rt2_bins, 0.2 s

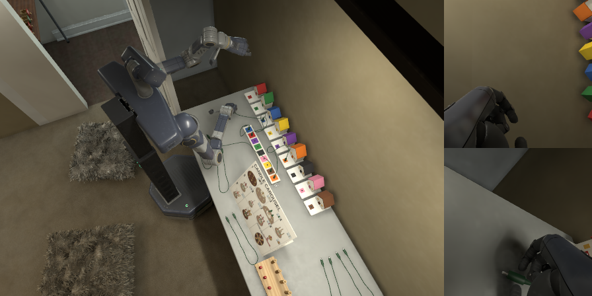R 497 -25 5, 10 -10 -99, 70 72 0, 11, tips 17 29 107, 17 66 108, 6 44 74, -10 40 66, -21 39 59. L 558 -53 552, 56 32 -76, -50 87 0, 12, tips 18 -28 106, 18 -65 107, 7 -44 75, -10 -41 66, -21 -39 59. Base. Camera -173 -831 1607, 26 36 -89, 77 -64 -3

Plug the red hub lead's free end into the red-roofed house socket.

0 128 128 128 128 128 128 246 128 130 128 129 126 128 128 128 128 128 128 128 128 128 128 128 128 128 128 128 128 223 128 128 128 128 128 128 128 128 128 128 128 128 128 128 128 128 128 128
